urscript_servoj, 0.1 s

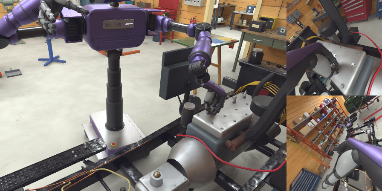R joints 74 75 -23 145 57 -99 148, 623 -460 1492, 85 45 -27, 43 -89 -14, 168, tips 26 -19 216, 37 182 218, 7 183 219, -22 184 213, -49 181 180. L joints 95 25 -109 74 66 -90 123, 917 358 897, 1 -3 -100, -34 -94 2, 11, tips 25 -62 217, 37 -99 219, 7 -99 219, -22 -94 213, -48 -98 191. Torso joints 493. Camera 1799 -674 1677, -77 43 -47, 46 88 5
servoj([1.2987, 1.3030, -0.3956, 2.5281, 0.9941, -1.7226, 2.5796]) # right
rq_move(0) # right
set_thumb([0.026, -0.019, 0.216]) # right
set_index([0.037, 0.182, 0.218]) # right
set_middle([0.007, 0.183, 0.219]) # right
set_ring([-0.022, 0.184, 0.213]) # right
set_little([-0.049, 0.181, 0.180]) # right
servoj([1.6498, 0.4358, -1.9087, 1.2878, 1.1453, -1.5791, 2.1452]) # left
rq_move(238) # left
set_thumb([0.025, -0.062, 0.217]) # left
set_index([0.037, -0.099, 0.219]) # left
set_middle([0.007, -0.099, 0.219]) # left
set_ring([-0.022, -0.094, 0.213]) # left
set_little([-0.048, -0.098, 0.191]) # left
set_torso([0.493])

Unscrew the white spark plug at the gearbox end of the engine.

servoj([1.2919, 1.3089, -0.3917, 2.5287, 0.9957, -1.7109, 2.5792]) # right
set_thumb([0.026, -0.018, 0.216]) # right
servoj([1.6280, 0.3100, -1.9133, 1.0520, 1.2746, -1.7173, 2.3061]) # left
rq_move(255) # left
set_thumb([0.030, -0.083, 0.211]) # left
set_index([0.036, -0.088, 0.216]) # left
set_middle([0.007, -0.092, 0.216]) # left
